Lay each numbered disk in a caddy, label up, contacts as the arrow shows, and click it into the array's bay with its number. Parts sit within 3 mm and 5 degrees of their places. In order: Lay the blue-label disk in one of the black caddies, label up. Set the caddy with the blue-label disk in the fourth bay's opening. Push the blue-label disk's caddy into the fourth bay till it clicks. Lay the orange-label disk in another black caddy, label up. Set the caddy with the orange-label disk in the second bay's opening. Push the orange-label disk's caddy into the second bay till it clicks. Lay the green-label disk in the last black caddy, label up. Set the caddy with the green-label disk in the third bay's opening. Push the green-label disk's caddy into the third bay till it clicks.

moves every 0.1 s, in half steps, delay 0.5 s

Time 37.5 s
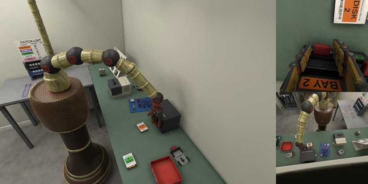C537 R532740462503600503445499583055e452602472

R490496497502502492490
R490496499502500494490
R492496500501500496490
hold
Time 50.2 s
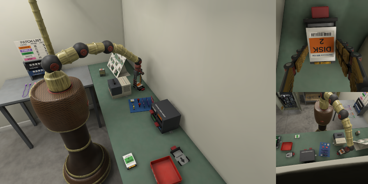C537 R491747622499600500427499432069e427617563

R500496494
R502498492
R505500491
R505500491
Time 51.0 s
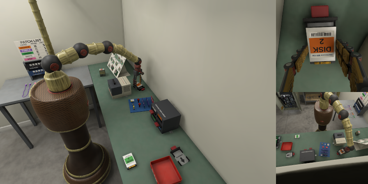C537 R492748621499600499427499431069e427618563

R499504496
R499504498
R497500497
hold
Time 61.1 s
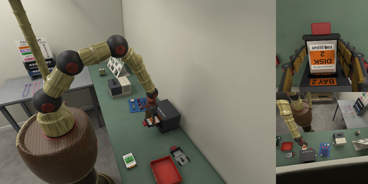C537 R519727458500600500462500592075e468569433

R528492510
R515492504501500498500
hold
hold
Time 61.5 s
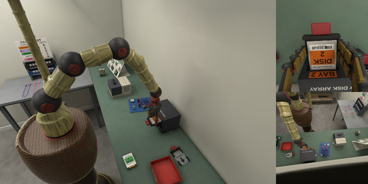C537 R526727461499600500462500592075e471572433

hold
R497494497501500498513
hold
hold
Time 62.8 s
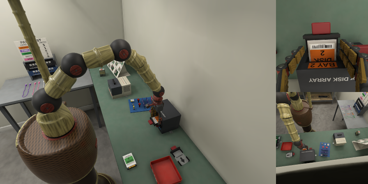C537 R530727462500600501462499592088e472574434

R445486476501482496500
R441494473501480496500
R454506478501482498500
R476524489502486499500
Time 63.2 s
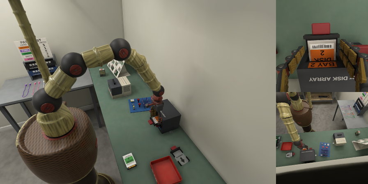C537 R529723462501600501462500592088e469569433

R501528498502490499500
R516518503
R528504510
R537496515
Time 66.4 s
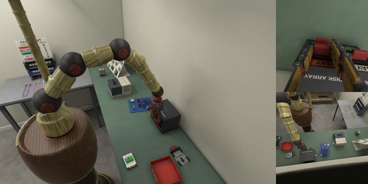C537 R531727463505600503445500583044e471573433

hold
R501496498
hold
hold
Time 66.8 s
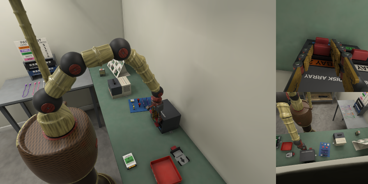C537 R531727463505600503445500584045e471572433

hold
hold
hold
R495480496497500503500
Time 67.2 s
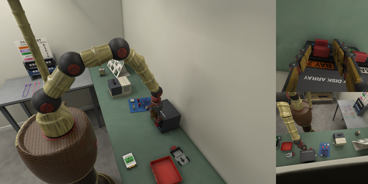C537 R530726462505600503445500583055e471572433

R493464496496500507525
R491442495496502507500
R485436487498506506500
R477450472499518502500
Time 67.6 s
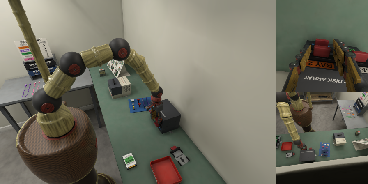C537 R530727462505600503445500583055e471572433

R465476455500530500500
R450506434500546500500
R439524416500560500500
R432534405499566502500
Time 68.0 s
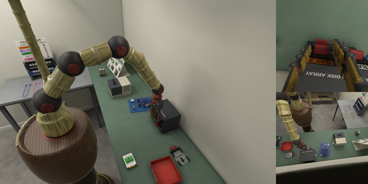C537 R529718462501600500445500584055e468565432

R430534405499568502500
R428536404498568499500
R428538404498568499500
R427538406500568500500
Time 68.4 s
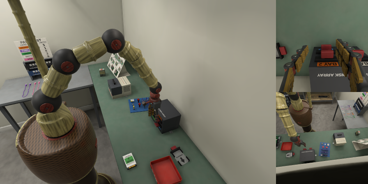C537 R520716451501600501470500595078e465560425

R430538405499568502500
R430538405498568501500
R432540405498568499500
R432544412500564500500
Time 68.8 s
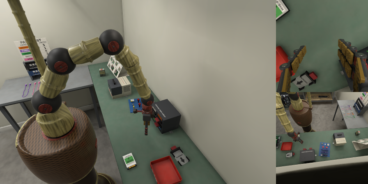C537 R506724430501600500521500598080e465559416

R438548420500558500500
R455548441498542499500
R473546463500524500500
R484542483500512500500
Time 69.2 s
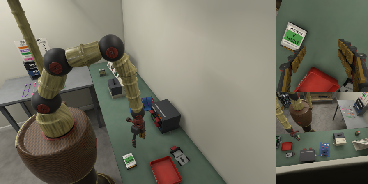C537 R491733410500600500566500575080e468563404

R491536493
R494520498
hold
hold
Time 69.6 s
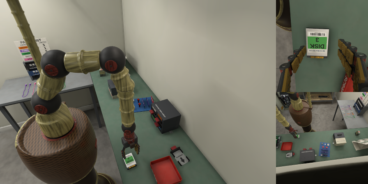C537 R480745394500600500590500544080e470572394

hold
hold
R500498500
R502500501
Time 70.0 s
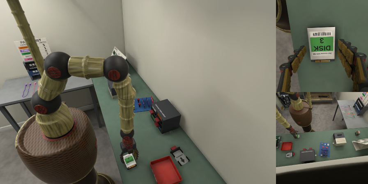C537 R479751393500600500591500542080e472577393

hold
Re543500504
R498496499
hold
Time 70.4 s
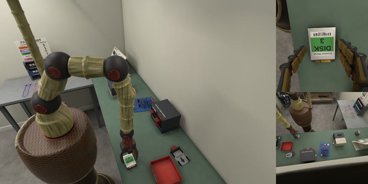C537 R479750393500600500591500542080e472577393

R498504499
R499516498
R497518495500500500478
hold
hold
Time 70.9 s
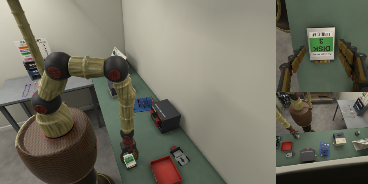C537 R480751393500600500591500542080e472577393

R498496499
hold
hold
hold
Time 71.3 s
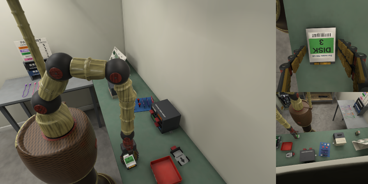C537 R479754393500600500591500542079e473581392

hold
hold
hold
R502472501
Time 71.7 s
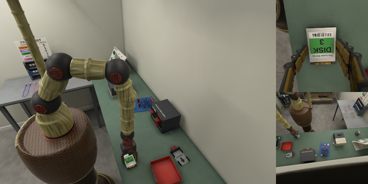C537 R479754393500600500591500542069e473580393

R508442500
R524418503
R536410506
R557408510498500499500
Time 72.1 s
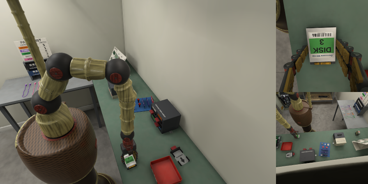C537 R480754393500600500591500542069e473580393

R580412511
R601424510
R616442509500498500500
R624462504
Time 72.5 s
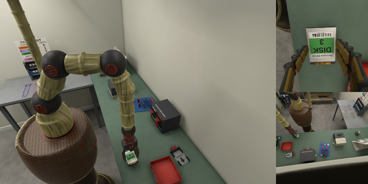C537 R484739394501600500591499542069e468567393

R629476502502498501500
R627486501
R627490501501496498500
R627496501501496496500
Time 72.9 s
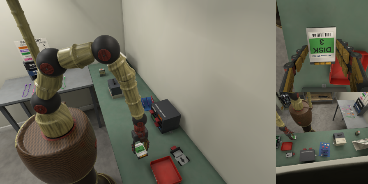C537 R508722397500600499591500542069e465557395

R627504501
R623522500501498498500
R615546500
R596572499501498496500
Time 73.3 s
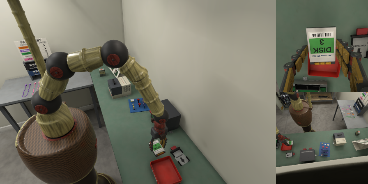C537 R533721397499600499590502544069e474565395

R575592499501498496500
R546590499
R518572501
R504540501
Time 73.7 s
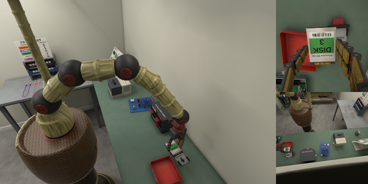C537 R560726398498600500589502545069e485583395

R496514501
hold
hold
hold
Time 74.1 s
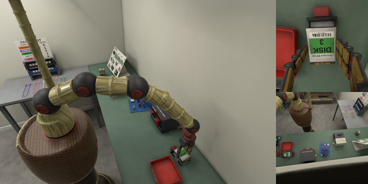C537 R572745398498600500589502546069e492606395

R498498501
R494498505500498500500
R492500506
R491498508
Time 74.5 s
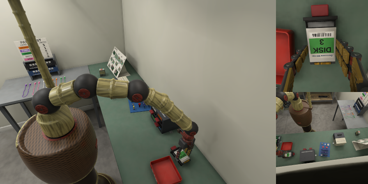C537 R571747398499600500589500546069e492608395

R492500506
R494502505
R495506503
R496506501
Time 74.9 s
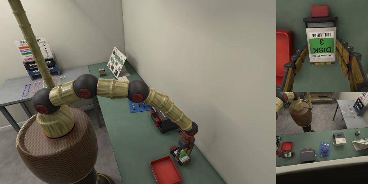C537 R571748399499600500588501547069e492608396

R496506499
R496504499
R498502501
hold
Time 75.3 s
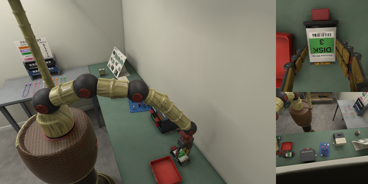C537 R570750401499600500588501547069e492609396

R498496499
hold
hold
hold
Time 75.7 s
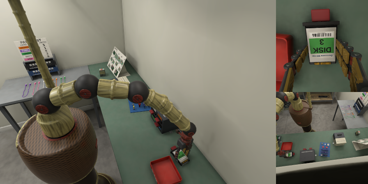C537 R570751401499600500588501547069e492610397

R496496499500500500519
hold
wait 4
R496498501
R490504512
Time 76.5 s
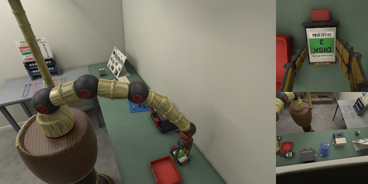C537 R570752401500600500588500547071e492610397

R485510525501500498480
R481514530
R485512525
R488508513
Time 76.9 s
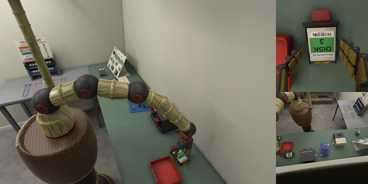C537 R570751401499600500588500547088e492610397

R495502503500500500500
hold
R499496498500500500490
R499496498500500500490
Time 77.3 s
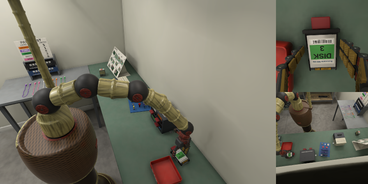C537 R567755406500600500588500547087e492611400

R499496498500500500490
hold
hold
hold
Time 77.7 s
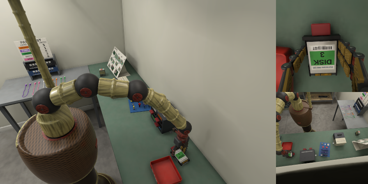C537 R567755407500600500588500547075e492611401

R494472500500498500500
R489446503500496500500
R483412510500488500500
R465394519500478500500
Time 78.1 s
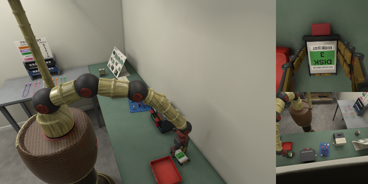C537 R567755407500600500588500547075e492611400

R448392529500468500500
R433404539499462502500
R417432549499458502500
R407458556499458502500
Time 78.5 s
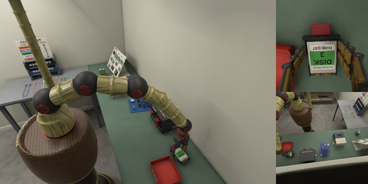C537 R565746408500600500586500551075e490601401

R397486560499458502500
R399500562499460502500
R398512564501460504500
R402516565501460504500
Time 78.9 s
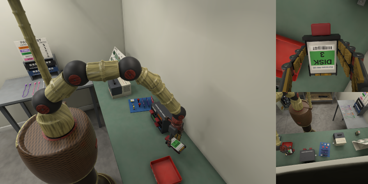C537 R551727416501600500570499572075e481579406

R403522568501460504500
R409522571503458505500
R416518576503458505500
R431512582501458502500
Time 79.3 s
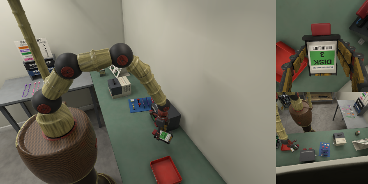C537 R530727430501600500545500589075e473570415

R444506592500454500500
R458502602501452498500
R481500603502452499500
R498500595502456499500
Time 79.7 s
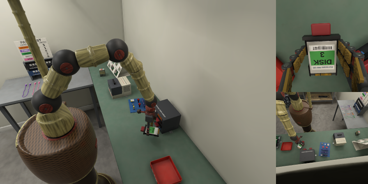C537 R511733445498600500515501599075e468570427

R510498574503466497500
R513496548503476497500
R508494521502488499500
hold
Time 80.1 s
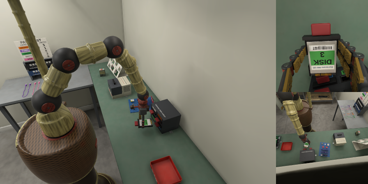C537 R501735467499600498480502598075e462572441

hold
hold
R498496499
R502504501
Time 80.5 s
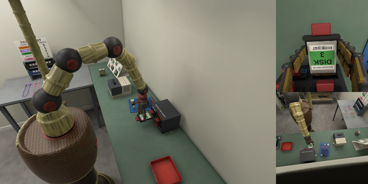C537 R504735479500600499462501593075e460575447

R510520503
R517526505502500499500
R521520508
R521508508
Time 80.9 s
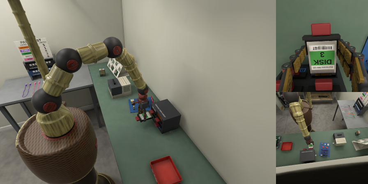C537 R503735479500600499462501593075e460575447

R519498506
R521494506
R524492509
R526496510
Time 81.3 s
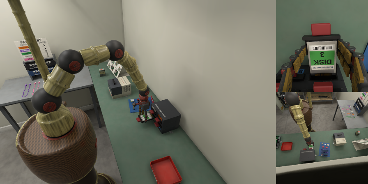C537 R507741480500600500462500593075e463581448

R530494511
R532494511
R532494511
R524494509
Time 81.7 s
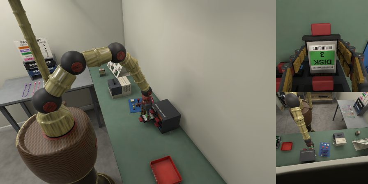C537 R512741482500600500462500593075e465584449

hold
hold
hold
hold
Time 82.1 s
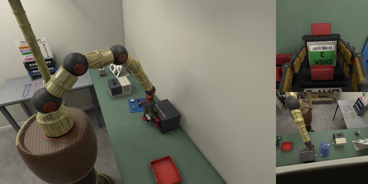C537 R519741485500600500462500593075e467587449

R499496498500498500513
hold
hold
hold
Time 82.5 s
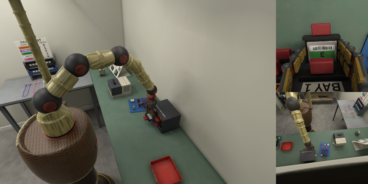C537 R520741486500600500462500593075e467588449

hold
hold
hold
hold
